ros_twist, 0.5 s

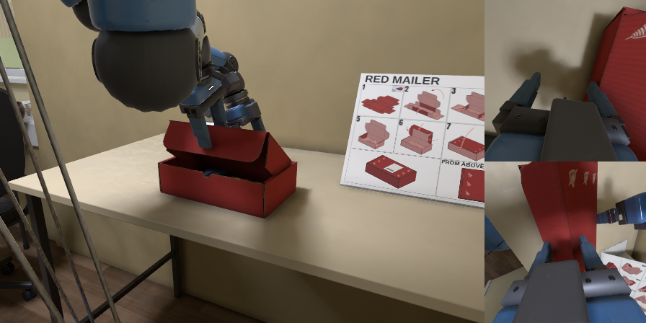R 445 1 155, 36 2 -93, 93 6 36, 56. L 639 14 76, 16 -33 -93, -98 -11 -13, 94. Base. Camera -130 -459 325, 79 53 -30, 56 -83 0

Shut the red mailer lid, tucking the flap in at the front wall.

right_twist: {linear: {x: 0.021, y: 0.002, z: -0.038}, angular: {x: -0.01, y: 0.01, z: 0.00}}
right_gripper: {position: 0.056}
left_twist: {linear: {x: -0.001, y: 0.000, z: 0.000}, angular: {x: 0.00, y: 0.00, z: 0.00}}
left_gripper: {position: 0.094}
cmd_vel: {linear: {x: 0.000, y: 0.000}, angular: {z: 0.000}}
